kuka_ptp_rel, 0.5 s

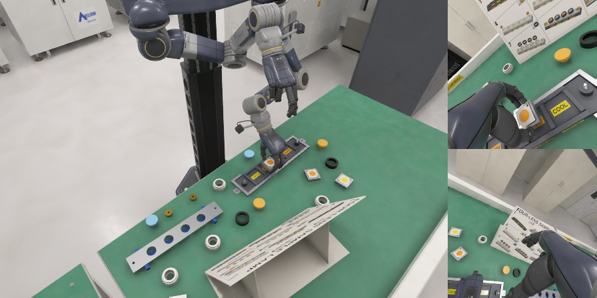R joints -85 72 46 96 -73 -97 3, 420 83 377, 0 0 -100, 100 0 0, 96, tips 15 -12 123, 23 106 124, 6 106 125, -10 41 66, -21 39 59. L joints 64 25 -121 109 -15 -88 79, 377 99 49, 1 0 -100, -95 -32 -1, 45, tips 15 -18 124, 24 -77 125, 6 -77 125, -10 -42 56, -22 -42 51. Torso joints 659. Base. Camera 1013 -328 906, -65 24 -72, 38 93 -3

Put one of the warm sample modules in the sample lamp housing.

L: PTP_REL {A1 0.12, A2 -0.35, A3 -2.43, A4 0.05, A5 -1.09, A6 -1.11, A7 2.36}
L: GRIP(29.7)
